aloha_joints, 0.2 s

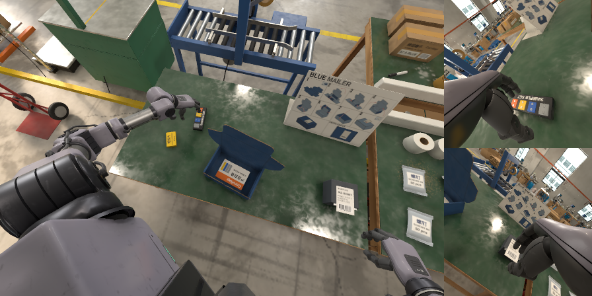R joints 2 41 122 55 -75 -11, 470 -329 1093, 7 5 -100, 82 57 9, 28, tips 15 25 125, 22 69 125, 5 68 125, -13 69 121, -33 69 109. L joints -16 49 95 52 -40 -7, 411 517 921, 1 0 -100, -99 15 -1, 75, tips 15 -2 124, 25 -91 125, 5 -92 125, -15 -92 122, -37 -91 108. Torso joints 609. Base. Camera 198 42 1696, 25 27 -93, 73 -68 0
[-0.282, 0.857, 1.663, 0.916, -0.693, -0.126, 0.78, 0.015, -0.002, 0.124, 0.025, -0.091, 0.125, 0.005, -0.092, 0.125, -0.015, -0.092, 0.122, -0.037, -0.091, 0.108, 0.033, 0.713, 2.137, 0.958, -1.302, -0.197, 0.29, 0.015, 0.025, 0.125, 0.022, 0.069, 0.125, 0.005, 0.068, 0.125, -0.013, 0.069, 0.121, -0.033, 0.069, 0.109, 0.609, 0.000, 0.000, 0.000]

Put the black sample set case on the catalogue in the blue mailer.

[-0.286, 0.852, 1.667, 0.910, -0.692, -0.121, 0.78, 0.015, -0.001, 0.124, 0.025, -0.091, 0.125, 0.005, -0.092, 0.125, -0.015, -0.092, 0.122, -0.037, -0.092, 0.108, 0.028, 0.725, 2.137, 0.965, -1.296, -0.195, 0.29, 0.015, 0.025, 0.125, 0.022, 0.069, 0.125, 0.005, 0.068, 0.125, -0.013, 0.068, 0.121, -0.033, 0.070, 0.109, 0.609, 0.008, 0.017, -0.010]
